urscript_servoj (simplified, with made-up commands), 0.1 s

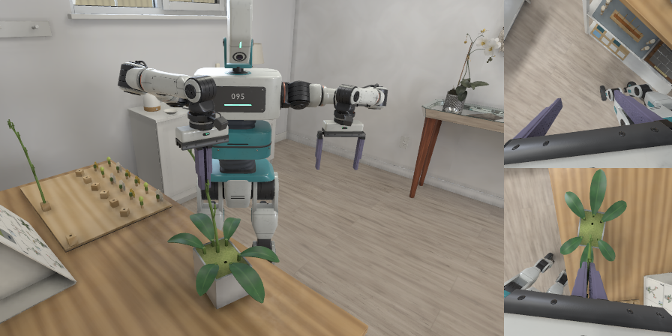R joints 112 16 -103 68 -69 92 20, 541 -90 284, 0 -1 -100, 50 -87 1, 6. L joints 126 93 -112 136 -81 101 -135, 279 360 218, 0 0 -100, 0 -100 0, 128. Torso joints 396. Base. Camera 1334 5 713, -90 4 -43, 3 100 2
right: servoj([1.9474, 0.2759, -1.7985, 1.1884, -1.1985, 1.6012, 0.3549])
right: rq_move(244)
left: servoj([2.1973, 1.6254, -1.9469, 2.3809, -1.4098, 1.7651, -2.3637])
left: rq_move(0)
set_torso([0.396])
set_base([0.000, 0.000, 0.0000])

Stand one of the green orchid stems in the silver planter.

right: rq_move(216)
